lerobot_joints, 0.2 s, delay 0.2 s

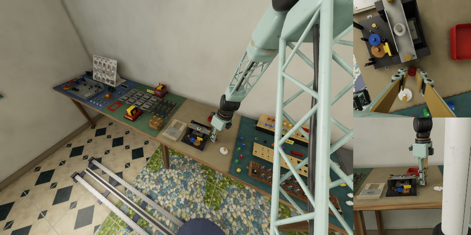R joints -21 44 121 0 15 -44, 635 236 38, 0 0 -100, 91 -41 0, 28. Torso joints 152. Camera 51 249 782, 61 33 -72, 48 -88 0
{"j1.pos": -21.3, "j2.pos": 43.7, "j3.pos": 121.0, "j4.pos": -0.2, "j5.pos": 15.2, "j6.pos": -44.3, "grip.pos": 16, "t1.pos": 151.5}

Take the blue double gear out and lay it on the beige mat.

{"j1.pos": -21.3, "j2.pos": 43.6, "j3.pos": 121.0, "j4.pos": -0.4, "j5.pos": 15.4, "j6.pos": -44.1, "grip.pos": 24, "t1.pos": 151.5}
